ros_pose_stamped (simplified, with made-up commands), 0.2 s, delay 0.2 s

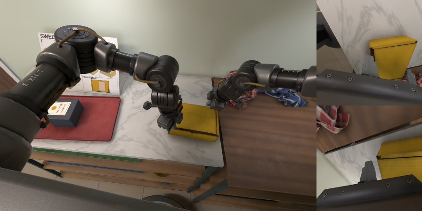R 639 -149 55, 34 17 -93, -94 6 -33, 0. L 449 12 104, 8 -18 -98, 93 -33 13, 0. Base. Head 11 53. Camera 125 13 668, 59 11 -80, 19 -98 0
right_pose: {position: {x: 0.6389, y: -0.1488, z: 0.0552}, orientation: {x: -0.682, y: 0.706, z: -0.059, w: 0.182}}
right_gripper: {position: 0.0000}
left_pose: {position: {x: 0.4486, y: 0.0123, z: 0.1036}, orientation: {x: 0.817, y: 0.569, z: -0.019, w: 0.096}}
left_gripper: {position: 0.0000}
base: {forward: 0.0000, left: 0.0000, turn_left: 0.000}
head: {pan: 0.190, tilt: 0.923}

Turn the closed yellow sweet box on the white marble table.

right_pose: {position: {x: 0.6350, y: -0.1485, z: 0.0547}, orientation: {x: -0.682, y: 0.706, z: -0.060, w: 0.183}}
right_gripper: {position: 0.0002}
left_pose: {position: {x: 0.4346, y: -0.0084, z: 0.0610}, orientation: {x: 0.706, y: 0.703, z: -0.059, w: 0.063}}
base: {forward: 0.0002, left: 0.0000, turn_left: 0.000}
